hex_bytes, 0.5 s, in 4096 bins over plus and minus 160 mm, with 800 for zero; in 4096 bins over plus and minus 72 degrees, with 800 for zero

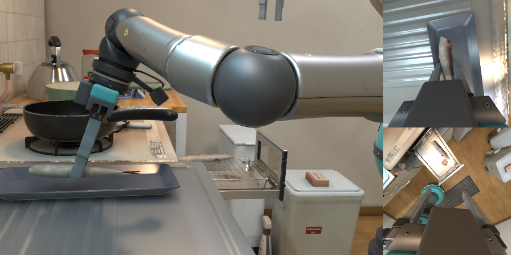R 206 -48 1188, 0 100 0, 60 0 80, 80. L -171 219 668, -32 94 -10, -13 6 99, 30. Camera 1061, 1 21 98, 100 -4 0

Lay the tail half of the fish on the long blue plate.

8008008008008008000007DA80184F8087F17F4A57
